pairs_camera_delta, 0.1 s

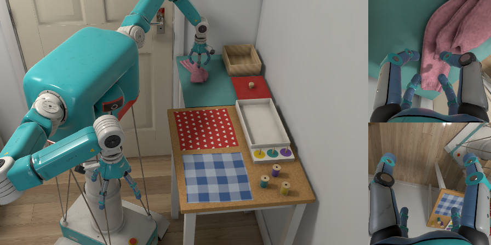R -194 183 1209, -3 74 67, 41 -60 68, 126, tips 0 -73 123, 72 0 123, 0 72 123, -72 0 123. L 77 -310 2192, -3 74 67, -6 67 -74, 48, tips 0 31 123, 31 0 123, 0 -31 123, -31 0 123. Base. Camera 1282, 3 -74 -67

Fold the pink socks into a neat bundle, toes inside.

R: position x=+0 y=+0 z=+0 thumb thumb_x=+0 thumb_y=+0 thumb_z=+0 index index_x=+0 index_y=+0 index_z=+0 middle middle_x=+0 middle_y=+0 middle_z=+0 ring ring_x=+0 ring_y=+0 ring_z=+0 | L: position x=-14 y=-17 z=+4 rotation rx=+0.7 ry=-5.9 rz=-5.4 grip=-1 thumb thumb_x=+0 thumb_y=+1 thumb_z=+0 index index_x=+0 index_y=+0 index_z=+0 middle middle_x=+0 middle_y=+0 middle_z=+1 ring ring_x=+0 ring_y=+0 ring_z=+0
